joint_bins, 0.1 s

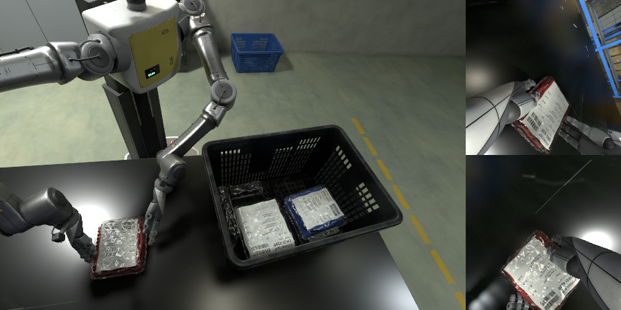R joints 37 109 -90 104 -55 19 -77, 426 -556 96, 59 56 -59, -25 -57 -78, 40, tips 30 104 101, 29 155 104, 5 165 110, -19 156 105. L joints 74 -11 -94 69 50 -19 153, 428 -474 107, -48 -86 -18, -65 20 74, 40, tips 30 -104 101, 29 -155 104, 5 -166 110, -19 -157 105. Torso joints 715. Camera 809 -567 923, -27 54 -80, 81 58 12

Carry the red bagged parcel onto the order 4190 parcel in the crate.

130 126 130 128 119 130 138 97 128 128 128 128 128 128 128 128 128 128 128 128 128 125 128 125 128 127 128 97 128 128 128 128 128 128 128 128 128 128 128 128 128
